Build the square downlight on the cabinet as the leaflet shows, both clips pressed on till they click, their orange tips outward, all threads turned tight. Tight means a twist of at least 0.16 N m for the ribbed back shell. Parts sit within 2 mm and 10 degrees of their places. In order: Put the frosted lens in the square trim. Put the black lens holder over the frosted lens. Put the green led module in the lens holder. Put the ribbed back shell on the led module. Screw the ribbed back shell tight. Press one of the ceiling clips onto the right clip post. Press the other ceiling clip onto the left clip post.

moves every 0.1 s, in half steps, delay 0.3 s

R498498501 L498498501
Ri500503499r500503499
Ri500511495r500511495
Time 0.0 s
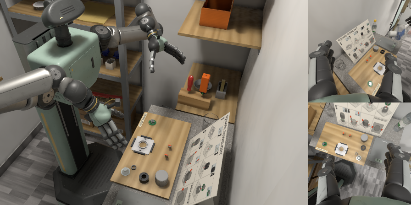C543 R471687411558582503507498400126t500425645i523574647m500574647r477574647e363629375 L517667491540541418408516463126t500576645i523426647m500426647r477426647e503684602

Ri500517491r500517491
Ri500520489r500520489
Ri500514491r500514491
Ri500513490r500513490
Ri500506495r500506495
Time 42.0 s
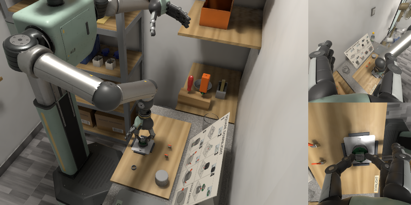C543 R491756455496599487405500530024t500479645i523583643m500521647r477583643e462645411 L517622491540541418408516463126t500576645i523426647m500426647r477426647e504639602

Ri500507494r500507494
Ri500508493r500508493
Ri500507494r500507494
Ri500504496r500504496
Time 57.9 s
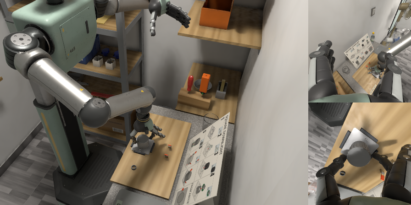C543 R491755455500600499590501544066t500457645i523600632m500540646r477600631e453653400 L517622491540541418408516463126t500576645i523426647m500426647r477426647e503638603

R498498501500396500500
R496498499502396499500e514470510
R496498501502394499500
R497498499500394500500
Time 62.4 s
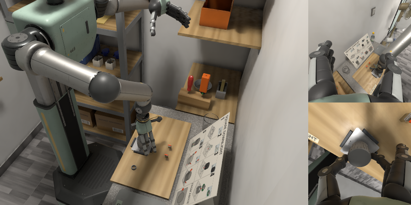C543 R491755454499600500536500407052t500464645i523589640m500533646r477589639e461633407 L517622491540541418408516463126t500576645i523426647m500426647r477426647e503639603

R498502501498608501500
R498500501500604500500r500496502
R498500501500606500500
R498502501498606501500
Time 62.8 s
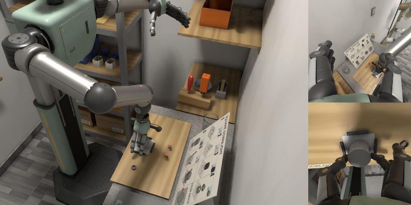C543 R491755454500600500459500409051t500464645i523583643m500533646r477582643e458641403 L517622491540541418408516464126t500576645i523426647m500426647r477426647e503639603

R498502501498606501500
R500500500500606500500e489526498
R500500500500608500500
R500502500500608500500
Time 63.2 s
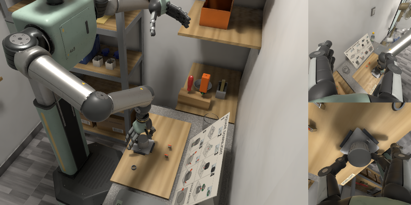C543 R491755455500600500406500465051t500464645i523580644m500533646r477579645e455648401 L517622491540541418408516463126t500576645i523426647m500426647r477426647e503639603

R500502500500606500500
R500500500500606500500e499508503
R502500499498606501500
R502500499500604500500e504500505
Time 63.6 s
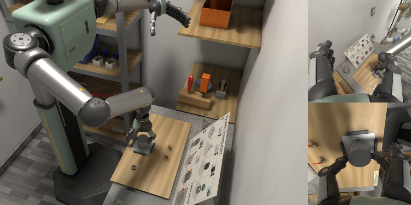C543 R491755455500600500409500542051t500464645i523580645m500534646r477578645e452654400 L517622491540541418408516464126t500576645i523426647m500426647r477426647e503638603

R501500497500606500500e503498501
R501500497500606500500e503498503
R501500497500606500500e501500502
R501500497500606500500e503496501
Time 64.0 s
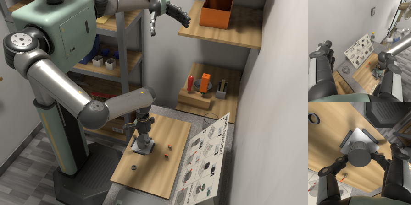C543 R491755455500600500466500594051t500464645i523580645m500534646r477578645e451656400 L517622491540541418408516463126t500576645i523426647m500426647r477426647e503639603

R501500497500604500500e500500500
R501500497500604500500e497506499
R501500496500606500500e500500500
R501500496499604498500e500500500
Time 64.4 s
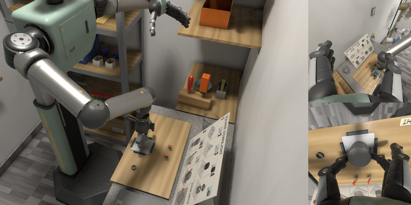C543 R491756455499600500544501590051t500464645i523580645m500534646r477578645e452655400 L517622491540541418408516463126t500576645i523426647m500426647r477426647e503639603

R499500496499598498500e502494499
R499500496500582500500
R499500496500564500500
R499500496500540500500
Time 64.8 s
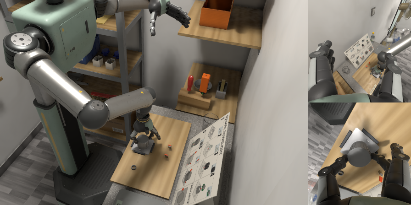C543 R491756455499600500595501532051t500464645i523580645m500533646r477578645e451656400 L517622491540541418408516463126t500576645i523426647m500426647r477426647e503639603

R499500496500520500500
R499500498499508498500
hold
hold
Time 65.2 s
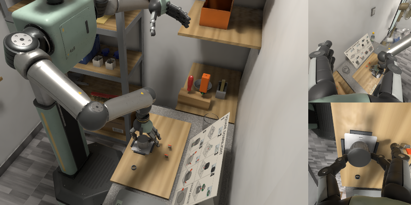C543 R491756455499600500599501484051t500464645i523580645m500533646r477578645e451657400 L517622491540541418408516463126t500576645i523426647m500426647r477426647e503639603

Rt500509499m500487498
Rt500503500m500496500
Rt500499500m500501500
hold
Rt500499500m500501500
Rm500501500
Rt500498500m500503500
Rt500495500i500507496m500506500r500508496
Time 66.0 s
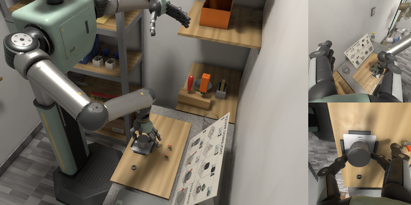C543 R491756454500600500598500481055t500461645i523580645m500534646r477578645e450657400 L517622491540541418408516463126t500576645i523426647m500426647r477426647e503639603

Rt500494500i500513492r500514492
Rt500496500i500516489r500517489
Rt500499500i500515489r500513491
Ri500511492r500511491
R497498499500496500500t500501500
